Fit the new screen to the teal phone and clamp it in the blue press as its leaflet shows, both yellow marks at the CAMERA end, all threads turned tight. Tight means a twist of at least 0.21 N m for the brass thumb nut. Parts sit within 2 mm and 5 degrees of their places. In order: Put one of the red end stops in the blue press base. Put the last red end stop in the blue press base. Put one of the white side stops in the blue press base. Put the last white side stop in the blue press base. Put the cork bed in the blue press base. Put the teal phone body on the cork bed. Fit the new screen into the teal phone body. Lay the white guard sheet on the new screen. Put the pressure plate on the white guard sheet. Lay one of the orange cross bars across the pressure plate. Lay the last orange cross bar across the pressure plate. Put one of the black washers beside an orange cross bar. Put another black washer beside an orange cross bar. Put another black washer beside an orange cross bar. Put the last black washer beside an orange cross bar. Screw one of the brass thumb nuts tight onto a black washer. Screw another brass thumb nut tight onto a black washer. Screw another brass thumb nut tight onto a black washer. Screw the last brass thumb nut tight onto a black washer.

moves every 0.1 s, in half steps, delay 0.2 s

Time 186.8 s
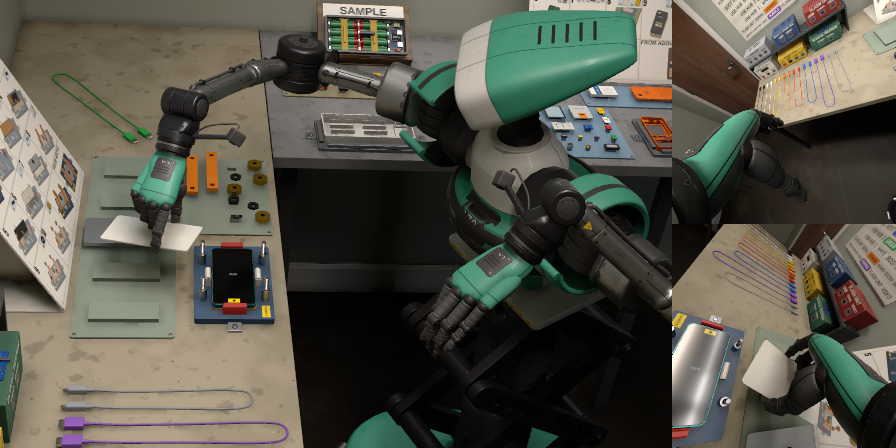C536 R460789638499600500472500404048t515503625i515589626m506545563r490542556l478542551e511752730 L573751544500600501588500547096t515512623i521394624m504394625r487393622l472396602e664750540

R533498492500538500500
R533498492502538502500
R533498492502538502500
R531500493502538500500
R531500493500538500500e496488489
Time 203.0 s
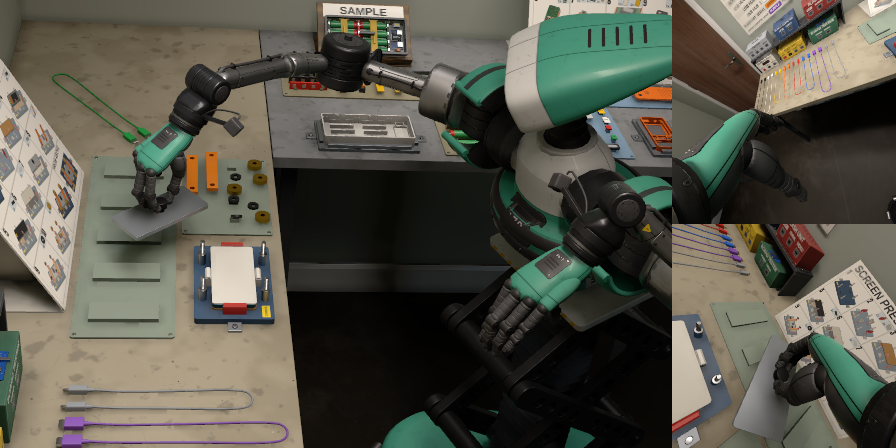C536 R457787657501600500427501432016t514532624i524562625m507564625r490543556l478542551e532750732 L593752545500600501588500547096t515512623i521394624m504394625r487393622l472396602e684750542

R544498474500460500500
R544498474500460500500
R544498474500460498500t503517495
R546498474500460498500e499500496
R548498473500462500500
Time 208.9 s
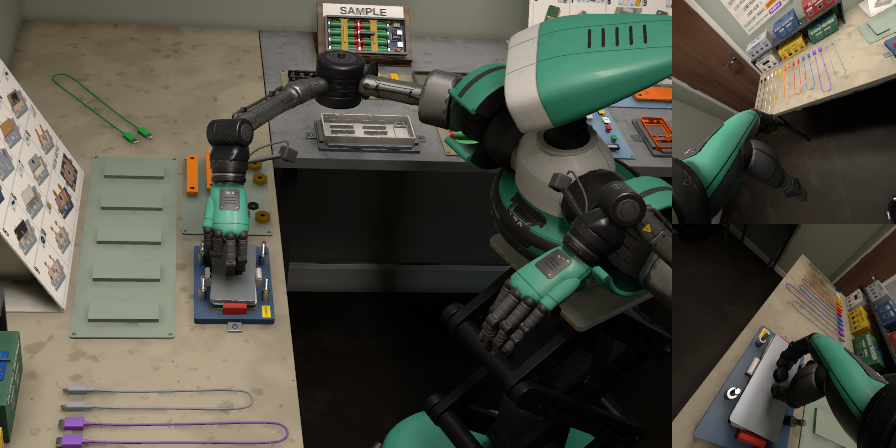C536 R490801638502600500508500400026t515526624i524567625m507568625r490540566l479539560e531759730 L593751545500600501588500547096t515512623i521394624m504394625r487393622l472396602e683751542

Rt500504499i500498500m500499500r500500499l500501499
Rt501509497i499495498m500496498r500500497l501500498
Rt502516495i499491498m499491497l501500497
Rt501513496i499493498m499494498r500500497l501500497
Ri499493498r500500497
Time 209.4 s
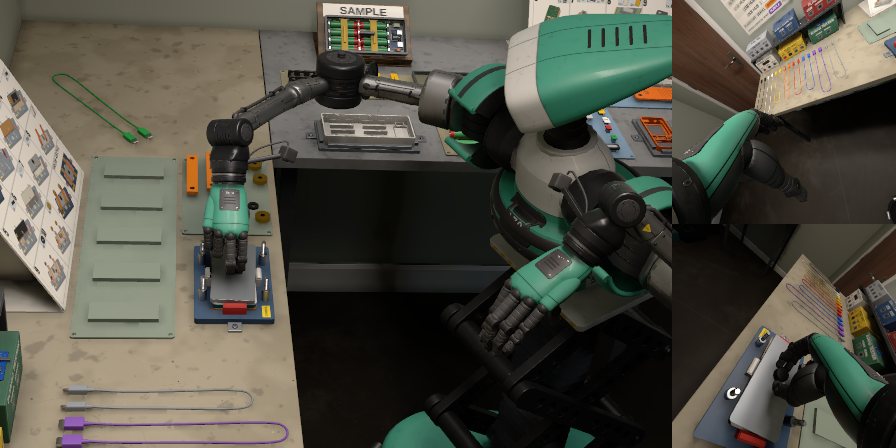C536 R490801638502600500508500400019t515531624i524564625m506565625r490540565l479539559e531759730 L593751545500600501588500547096t515512623i521394624m504394625r487393622l472396602e683751542

Rr500500497l501500497
Rr500500497
Rr500501497l500500498
hold
Rt501511497r500501498l500501498
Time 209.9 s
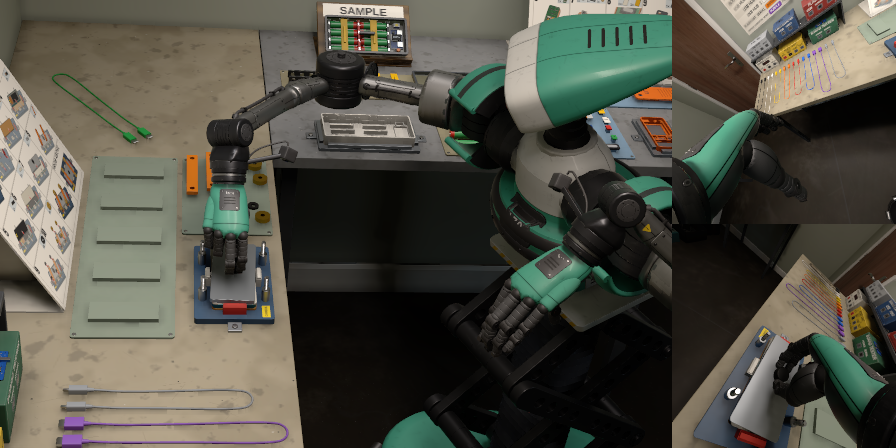C536 R490801638502600500508500400016t515532623i524563625m506564624r490540560l480539554e531759730 L593751545500600501588500547096t515512623i521394624m504394625r487393622l472396602e683751542

R500498500500498500500
R500498500500496500500
R500498500500494500500t500510497i499494499r500501499l500501499
R500498500500494500500
R500498500500494500500m501496499
R500498500500496500500t500509498i499495498r499501499l500501499
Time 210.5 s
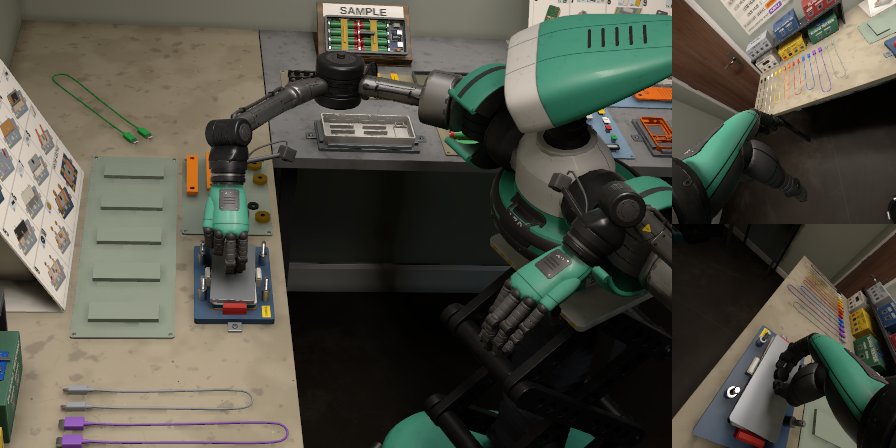C536 R490801638502600500510500401017t515532623i524563625m506564624r490541557l479540552e531759729 L593751545500600500588500547096t515512623i521394624m504394625r487393622l472396602e683751542

R500500500t500508498m500497499
Rt500507498
Ri499496499m500498499r500501500
hold
Rm500497499
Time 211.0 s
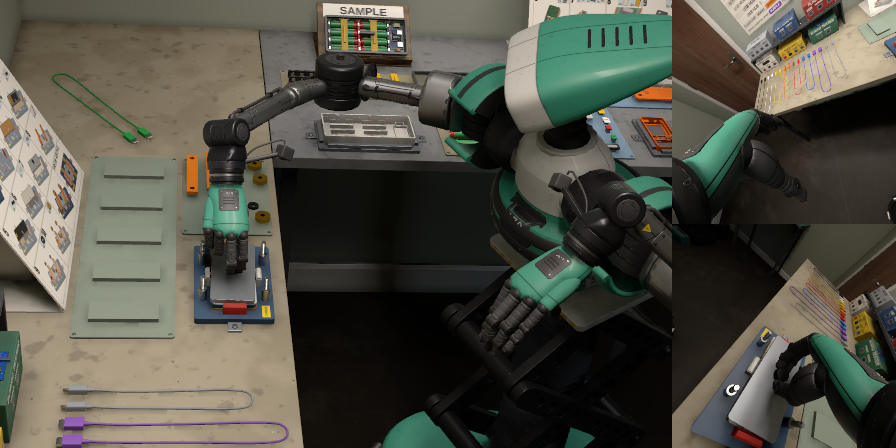C536 R490801638502600500513500401017t515532624i524563625m506564625r490542556l478542551e530759729 L593751545500600500588500547096t515512623i521394624m504394625r487393622l472396602e683751542

Rt500508498
Ri499495499
hold
Rt499508498
R500502500
hold
Rt499507498m501498499
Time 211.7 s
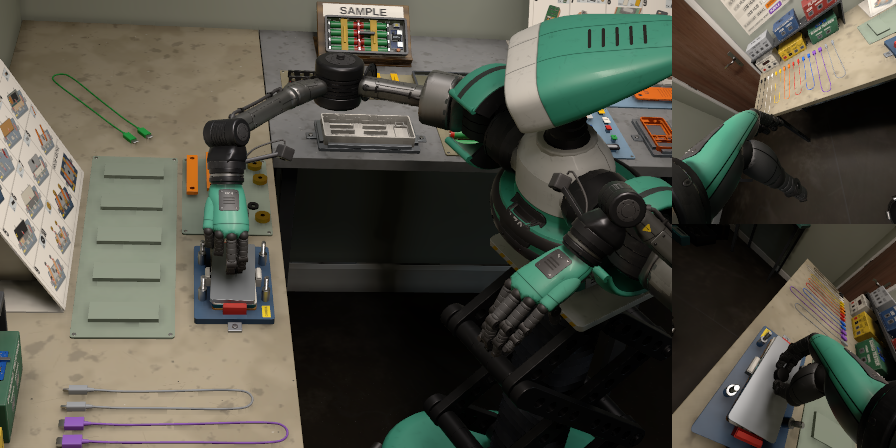C536 R490801638502600500513500401017t515532624i523563625m506564625r490543556l478542551e530759729 L593751545500600501588500547096t515512623i521394624m504394625r487393622l472396602e683751542

Ri500496499
hold
R500500502m500498500
R500498502500498500500
hold
R502498500500496500500
Rt499505499
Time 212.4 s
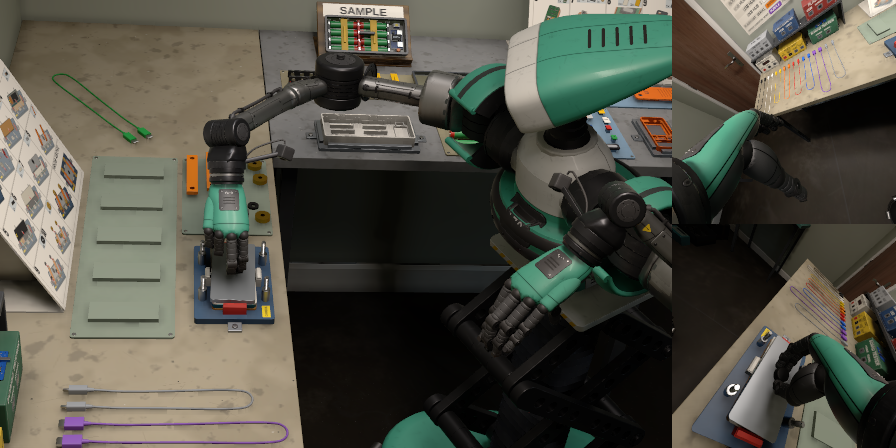C536 R490801638502600500513500401017t515532624i524563625m506565625r490543556l478542551e531759729 L593751545500600501588500547096t515512623i521394624m504394625r487393622l472396602e683751542

R500498500500496500500
R500498500i499497499
Rt499504499m500499499l500500501
Rt499502499i499498499r500499502l501499502
Rl501499503
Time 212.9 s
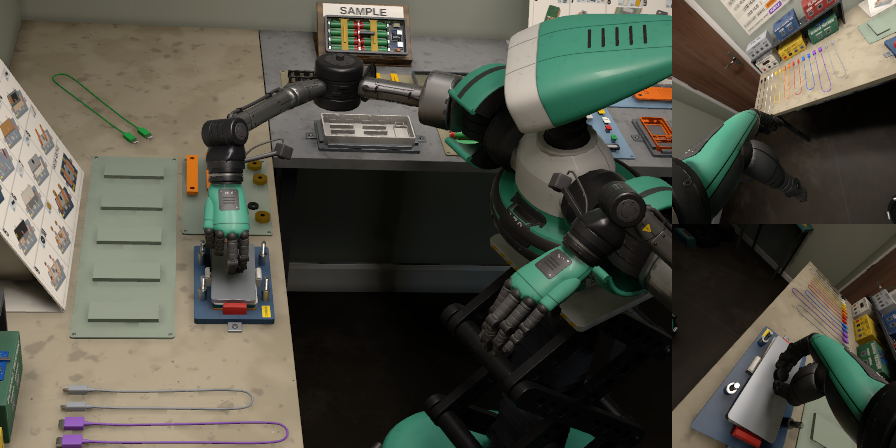C536 R490801638502600500516500401017t515531624i524563625m506564625r490543556l478542551e530759728 L593751545500600501588500547096t515512623i521394624m504394625r487393622l472396602e683751542

Rm500499500r500499503
R500498500500498500500t500505499m500498500r500500501
R500498500500496500500t500507498i500496499m500497499r500500499l500500499
R500498500500494500500t500508498r500501498l500501498
R500498500500494500500r500501498
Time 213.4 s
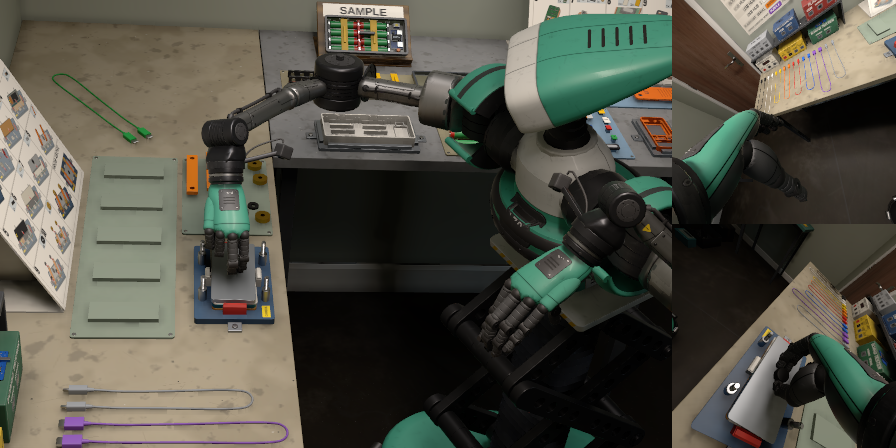C536 R490801638502600500516500401018t515531624i523563625m506565625r490542559l479541554e530759728 L593751545500600501588500547096t515512623i521394624m504394625r487393622l472396602e683751542

R502498500500494500500r500501498
R502498500500496500500t500506498
hold
hold
Rt500504499i499498499m500498499
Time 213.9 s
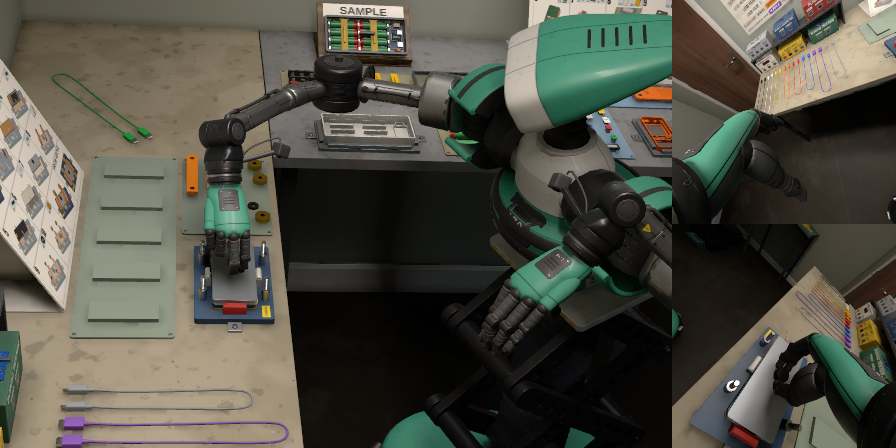C536 R490801638502600500521500402017t515531624i524563625m506565625r490543556l478542552e530759727 L593751545500600501588500547096t515512623i521394624m504394625r487393622l472396602e683751542

Rt500501500i500499500m500499500
Rt500499500i500501500m500501500
Rt500499500i500502500m500502500
Rt500498500i500502500m500502500
Rt500498500i500503500m500503500
Rt500494500i500506500m500505500r500499502l500499501
Rt500494500i500506500r500498503
Rr500497504l501498505
Rr500499506l500500504
Rr500499505l500499503
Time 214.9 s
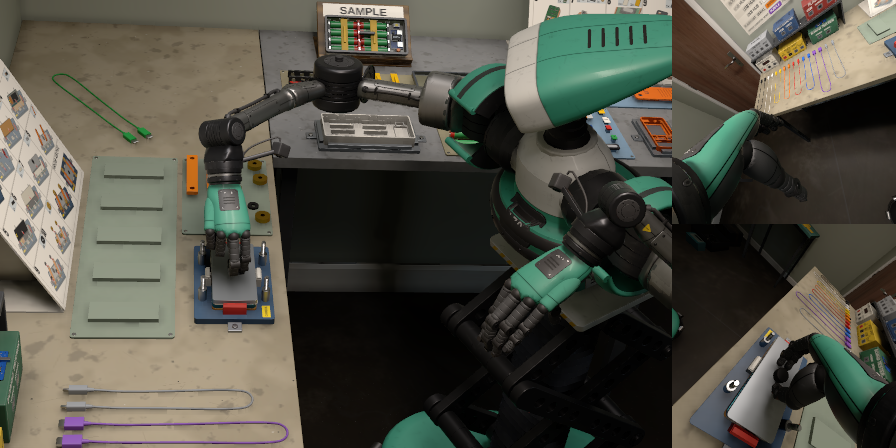C536 R490801638502600500521500402030t515525624i524570625m506571625r490542558l478541552e530759727 L593751545500600501588500547096t515512623i521394624m504394625r487393622l472396602e683751542

Rt500499500r500500504l500500502
hold
Rr500500502l500500502
hold
R500494502t501499501
R499474506500504500500l501500501
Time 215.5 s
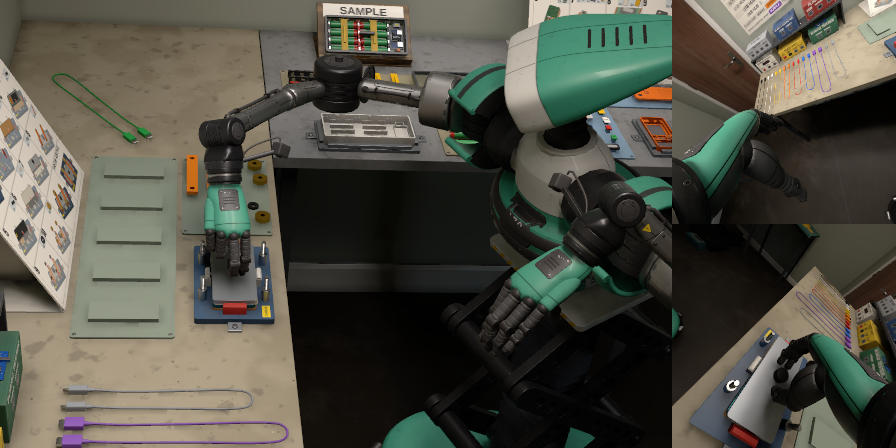C536 R490801638502600500521500402034t514522624i524571625m506571625r490540566l478540558e530759727 L593751545500600501588500547096t515512623i521394624m504394625r487393622l472396602e683751542

R495456515500510500500
R485458541500520500500e512478534
R477472565500530500500
R473484576500538500500
R476494573500538500500
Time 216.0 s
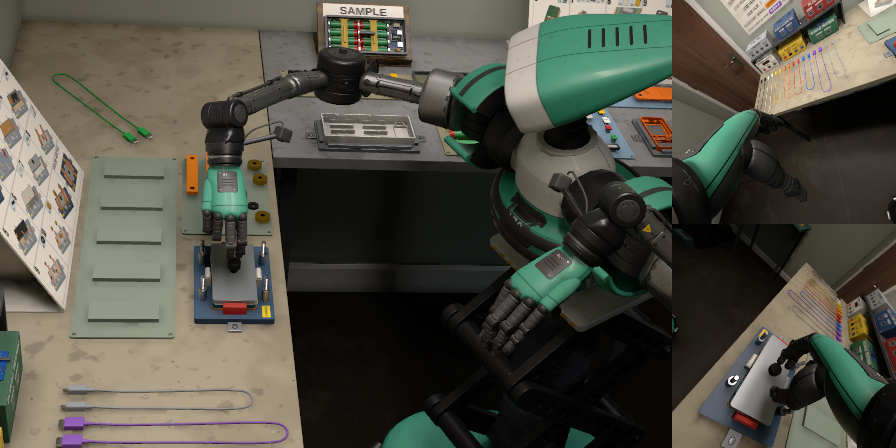C536 R488794644502600500511500401035t515521625i524571625m506572625r490540566l479540559e531757730 L593751545500600501588500547096t515512623i521394624m504394625r487393622l472396602e684750542

R477498567500538500500
R479500563500538500500
R480498560500538500500
R480500558500538500500
R482500558500538500500
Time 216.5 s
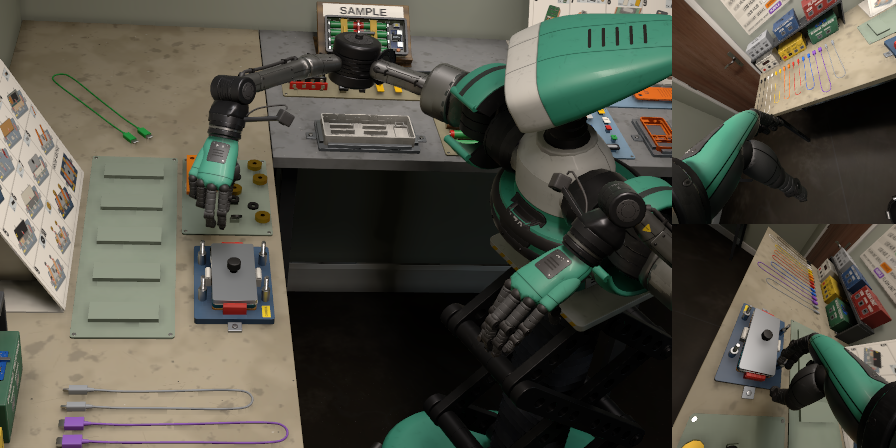C536 R482793660502600500480500402035t515521625i524571625m506572625r490540566l479540559e538756745 L593752545500600501588500547096t515512623i521394624m504394625r487393622l472396602e684750542

R481500556500538500500
R481500556502538500500
R481500554502538502500
R481500554500538502500
R481498554500538500500
